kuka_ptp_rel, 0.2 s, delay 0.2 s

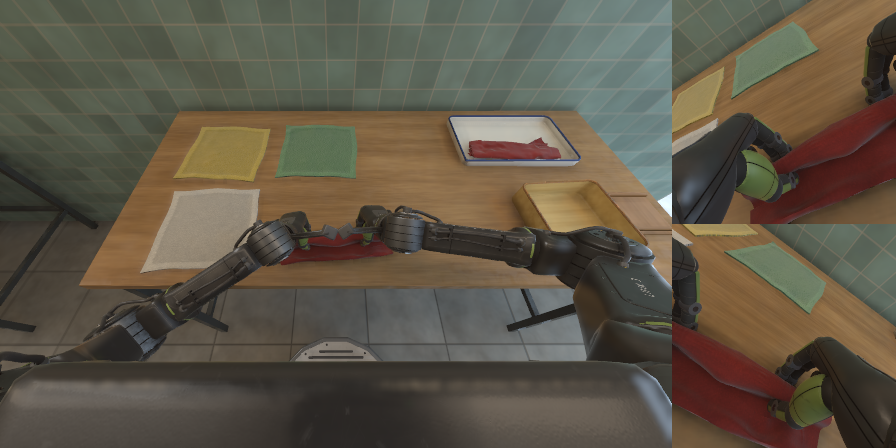R joints 52 40 -85 119 19 -71 84, 422 -71 17, 1 14 -99, 100 9 2, 13, tips 15 26 125, 25 55 126, 7 53 126, -10 40 66, -22 39 59. L joints 21 28 -51 122 5 -86 66, 405 77 16, 2 -16 -99, -100 -9 -1, 6, tips 15 -31 125, 24 -54 126, 7 -50 125, -10 -40 66, -21 -40 59. Torso joints 451. Base. Head 0 57. Camera 92 0 586, 54 0 -84, 0 -100 0

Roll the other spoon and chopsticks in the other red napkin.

R: PTP_REL {A1 0.10, A2 -0.02, A3 0.07, A4 0.06, A5 0.16, A6 -0.11, A7 -0.06}
R: GRIP(0.1)
R: SET_thumb({thumb_x 1.9, thumb_y 12.7, thumb_z -4.9})
R: SET_index({index_x -1.5, index_y -5.9, index_z -3.1})
R: SET_middle({middle_x -0.5, middle_y -6.7, middle_z -3.6})
R: SET_ring({ring_x 0.1, ring_y -0.3, ring_z -2.7})
R: SET_little({little_x 0.8, little_y 0.0, little_z -1.8})
L: GRIP(0.0)
L: SET_thumb({thumb_x 0.9, thumb_y -4.8, thumb_z -2.1})
L: SET_index({index_x -0.9, index_y 2.5, index_z -1.1})
L: SET_middle({middle_x -0.3, middle_y 2.5, middle_z -1.4})
L: SET_ring({ring_x 0.0, ring_y 0.0, ring_z -1.2})
L: SET_little({little_x 0.9, little_y 0.0, little_z -1.6})
